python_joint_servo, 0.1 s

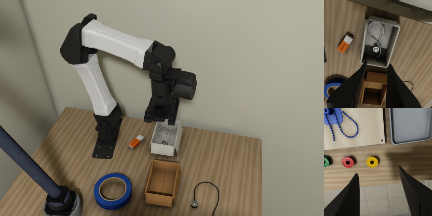R joints 0 28 70 85 88 2, 398 -294 121, -6 4 -100, 4 100 3, 75. L joints 16 -14 114 79 92 -79, 266 290 134, 2 2 -100, 100 -10 2, 40. Camera 320 -426 821, -7 74 -67, 100 9 0
right.servo_j([-0.004, 0.492, 1.223, 1.485, 1.535, 0.036])
right.gripper.move(0.075)
left.servo_j([0.284, -0.252, 1.997, 1.383, 1.599, -1.382])
left.gripper.move(0.040)

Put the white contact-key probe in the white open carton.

finish()
